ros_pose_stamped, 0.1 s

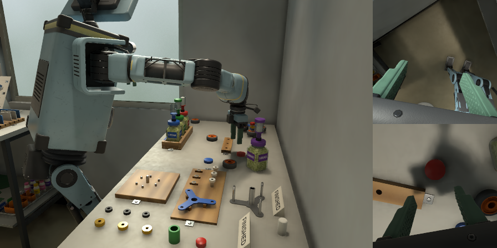R 569 -338 79, 0 0 -100, -34 -94 0, 58. L 392 393 256, 1 0 -100, 1 -100 1, 80. Base. Camera -266 -1178 494, 54 80 -28, 83 -56 0
right_pose: {position: {x: 0.5686, y: -0.3382, z: 0.0794}, orientation: {x: 0.985, y: -0.173, z: -0.001, w: 0.000}}
right_gripper: {position: 0.0580}
left_pose: {position: {x: 0.3919, y: 0.3927, z: 0.2560}, orientation: {x: 1.000, y: 0.005, z: 0.003, w: 0.003}}
left_gripper: {position: 0.0798}
base: {forward: 0.0000, left: 0.0000, turn_left: 0.000}

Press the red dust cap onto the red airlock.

right_pose: {position: {x: 0.5692, y: -0.3378, z: 0.0797}, orientation: {x: 0.985, y: -0.173, z: 0.000, w: 0.001}}
left_pose: {position: {x: 0.3919, y: 0.3931, z: 0.2558}, orientation: {x: 1.000, y: 0.005, z: 0.003, w: 0.003}}
